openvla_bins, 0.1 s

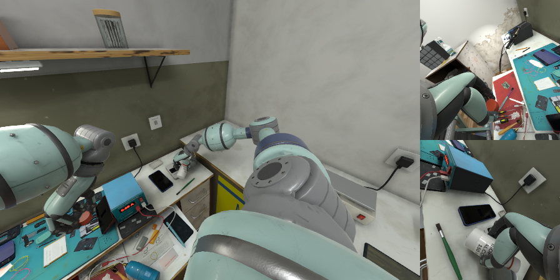R -156 165 806, 7 79 61, -98 -5 17, 40, tips 15 16 124, 21 73 125, 3 71 125, -12 69 122. L -339 204 372, -1 84 55, 46 -48 74, 24, tips 15 -26 124, 24 -64 126, 6 -65 125, -10 -43 56. Camera 654, 1 -83 -56

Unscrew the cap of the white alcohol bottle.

128 130 129 117 125 131 69 128 128 128 128 128 128 128 128 128 128 128 128 128 128 128 128 128 128 23 128 128 128 128 128 128 128 128 128 128 128 128
